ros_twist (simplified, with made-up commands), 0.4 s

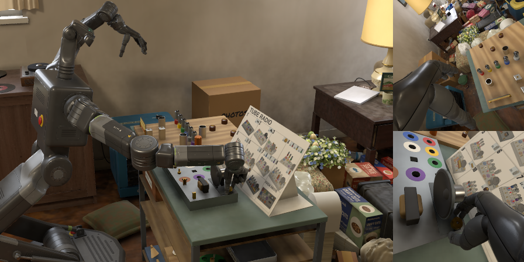R 496 -575 59, -9 10 -99, 73 68 0, 36, tips 15 21 124, 23 73 126, 7 72 125, -10 40 66, -22 39 59. L 434 191 404, 0 0 -100, -100 0 0, 96, tips 15 12 123, 21 -106 124, 4 -106 125, -13 -107 122, -28 -104 102. Base. Camera -415 -1997 1006, 44 81 -39, 88 -47 1

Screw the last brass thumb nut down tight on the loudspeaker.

right_twist: {linear: {x: 0.001, y: 0.000, z: 0.000}, angular: {x: 0.00, y: 0.00, z: 0.00}}
right_gripper: {position: 0.034}
right_thumb: {thumb_x: 0.001, thumb_y: 0.006, thumb_z: 0.001}
right_index: {index_x: 0.000, index_y: -0.005, index_z: 0.002}
right_middle: {middle_x: 0.000, middle_y: -0.005, middle_z: 0.001}
right_ring: {ring_x: 0.000, ring_y: 0.000, ring_z: 0.000}
right_little: {little_x: 0.000, little_y: 0.000, little_z: 0.000}
left_twist: {linear: {x: 0.000, y: 0.000, z: 0.000}, angular: {x: 0.00, y: 0.00, z: 0.00}}
left_gripper: {position: 0.096}
left_thumb: {thumb_x: 0.000, thumb_y: 0.000, thumb_z: 0.000}
left_index: {index_x: 0.000, index_y: 0.000, index_z: 0.000}
left_middle: {middle_x: 0.000, middle_y: 0.000, middle_z: 0.000}
left_ring: {ring_x: 0.000, ring_y: 0.000, ring_z: 0.000}
left_little: {little_x: 0.000, little_y: 0.000, little_z: 0.000}
cmd_vel: {linear: {x: 0.000, y: 0.000}, angular: {z: 0.000}}
